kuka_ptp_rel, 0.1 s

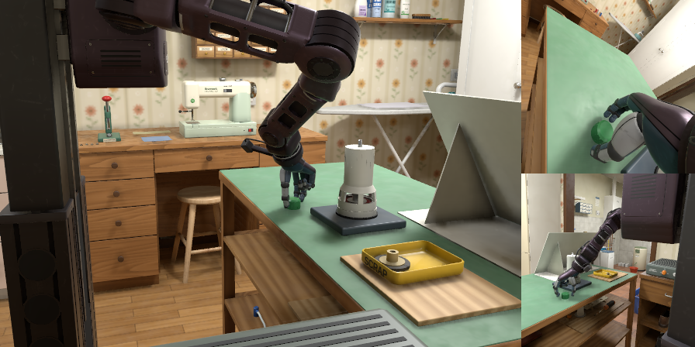R joints 78 19 -127 109 16 -44 86, 395 51 20, 0 0 -100, 68 73 0, 47, tips 13 10 105, 20 70 106, 6 69 106, -9 34 55, -18 33 50. Torso joints 771. Base. Camera 93 -977 334, 21 95 -23, 98 -21 0

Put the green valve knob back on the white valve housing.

GRIP(20.7)
SET_thumb({thumb_x 0.0, thumb_y -1.5, thumb_z 0.0})
SET_index({index_x 0.0, index_y -1.0, index_z -0.5})
SET_middle({middle_x 0.0, middle_y -1.3, middle_z -0.3})
